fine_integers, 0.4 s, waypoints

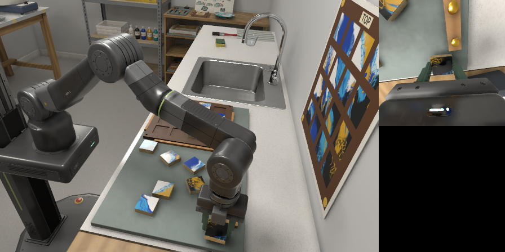R 703 -301 46, 0 1 -100, 100 -10 0, 51. Base. Camera 676 -714 642, -11 81 -58, 98 17 5
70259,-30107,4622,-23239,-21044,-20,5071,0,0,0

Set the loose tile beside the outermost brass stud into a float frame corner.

67313,-25412,8031,-26705,-16491,135,3971,44,18,5
